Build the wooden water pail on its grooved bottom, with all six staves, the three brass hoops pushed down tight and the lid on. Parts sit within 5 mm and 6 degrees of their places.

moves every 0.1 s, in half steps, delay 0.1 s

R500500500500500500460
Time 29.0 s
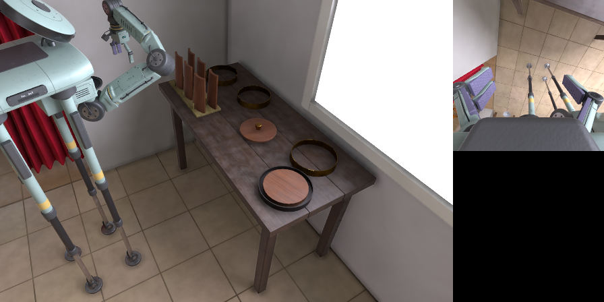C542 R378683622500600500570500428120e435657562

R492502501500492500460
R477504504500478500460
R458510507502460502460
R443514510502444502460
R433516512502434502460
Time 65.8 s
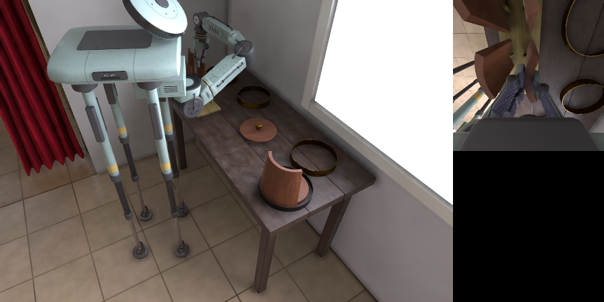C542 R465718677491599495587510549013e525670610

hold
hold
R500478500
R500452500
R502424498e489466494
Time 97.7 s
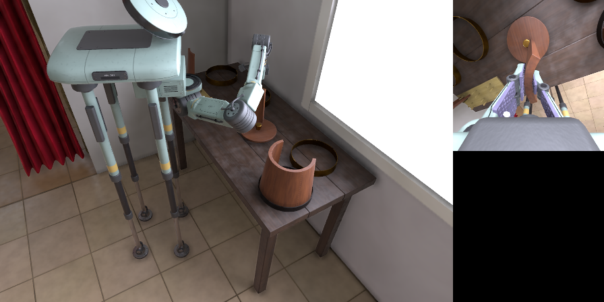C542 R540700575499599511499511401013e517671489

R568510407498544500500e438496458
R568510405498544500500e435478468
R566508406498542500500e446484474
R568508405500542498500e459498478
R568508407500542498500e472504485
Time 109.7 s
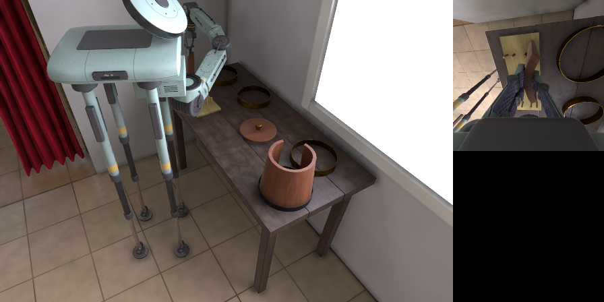C542 R447714706490599496591510540013e497673632

R519418471500510500500
R534434447500518500500
R551464422500524500500
R559488409500528500500e599482426
R565500402498532502500e601484415
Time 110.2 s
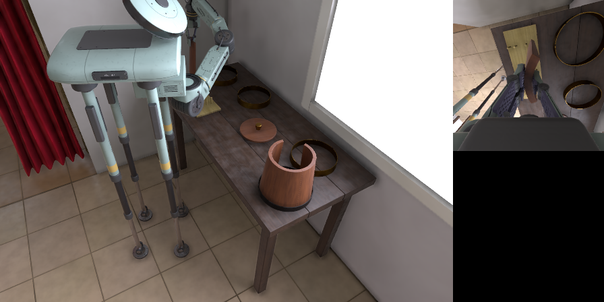C542 R454697697490600498595510530013e504664625

R565500400498532502500e592486409
R565500402498532502500e582490407
R566500402498532500500e572490403
R566500402498532500500e565494400
R564500404498530502500e558496395
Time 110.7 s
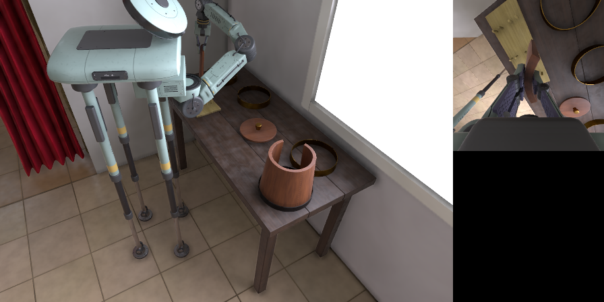C542 R470697672490599501599510503013e527661601

R566500404498530502500
R566500404498532502500
R568500403498532500500
R566500402498532500500e530508381
R568500403498532500500e522510376
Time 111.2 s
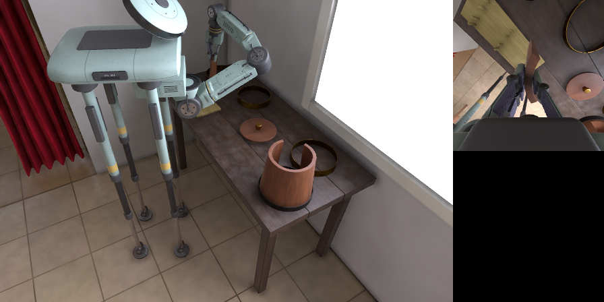C542 R487697648490599504596511476013e540661573

R566500402498532502500e514514377
R568500403498532502500e508520375
R568500405498532500500e500524378
R566500404498530500500e491526381
R566502402500532500500
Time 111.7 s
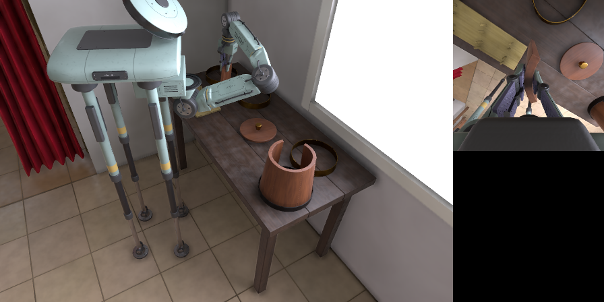C542 R504697623491599506586511450013e543666541

R566502402500532500500e473528381
R566504402498532500500e451508375
R565504402498532500500e442506380
R561504401500530500500e431504386
R561506399500532500500e422504390
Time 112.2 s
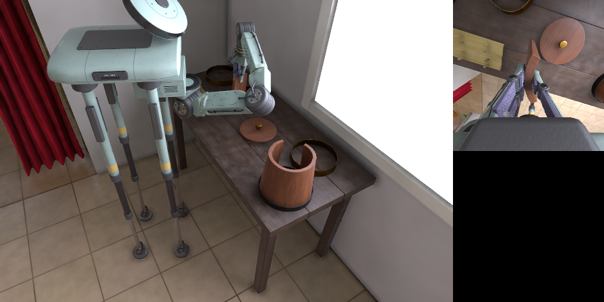C542 R520697599493599508569511428013e534671511

R559508399498532500500e412492403
R557510399498532500500e410494413
R557510399500532500500e416502426
R555510398500532500500e412496435
R555512398500530500500e418498447
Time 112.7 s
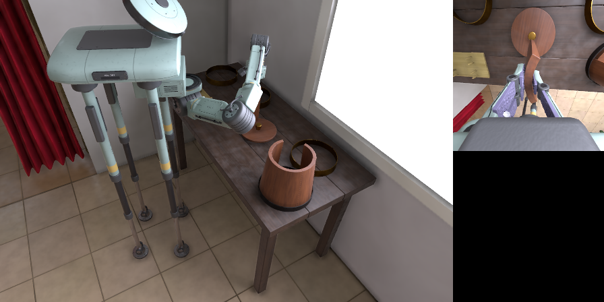C542 R535700573495599510546511412013e513671486

R553512400498530500500e433510455
R553512400498532500500e439504467
R555514398498532500500e434490472
R555512398500532498500e443490479
R557514401500530498500e462506483
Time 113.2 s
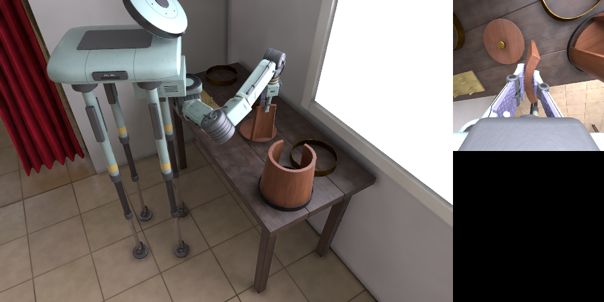C542 R549703547497599511520511403013e495672475

R558516403500530500500e478512488
R560520407498530500500
R558518415498530500500
R561520424498528498500
R559520433500526498500
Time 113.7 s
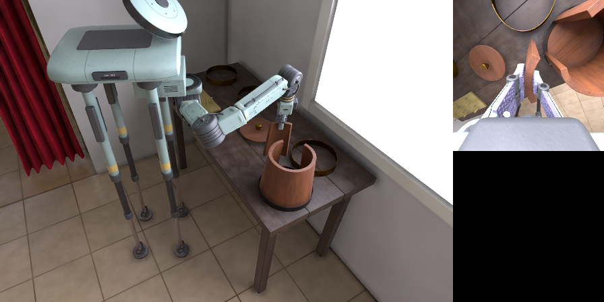C542 R564707522500599511494511401013e489674472

R550518446500520500500e515502505
R539514462498516500500
R522506482
R509502496
hold
